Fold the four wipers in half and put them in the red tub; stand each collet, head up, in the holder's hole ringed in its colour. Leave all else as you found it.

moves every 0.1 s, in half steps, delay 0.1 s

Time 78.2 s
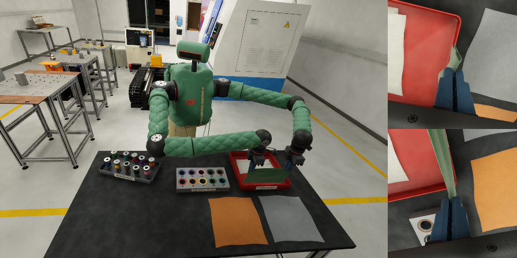C534 R592682430500600500507500400002e466642427 L645682434500600499507499400002e690632553

R524498513 L525496515
R516498510 L517498512
R508496507 L508496507
hold
hold
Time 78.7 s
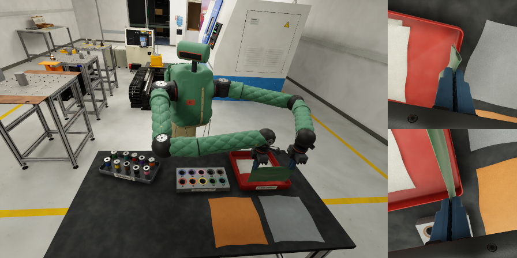C534 R596682432500600500507500400002e470642428 L649682436500600499507499400002e691632556

hold
hold
hold
hold
hold
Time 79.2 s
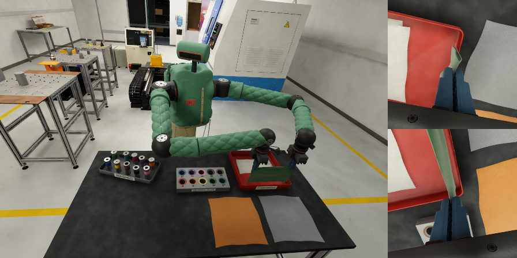C534 R596682432500600500507500400002e470642428 L649682436500600499508499400002e691632557

hold
hold
hold
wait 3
R498504501500498500500 L498504501
R496514502 L496512502500498500500
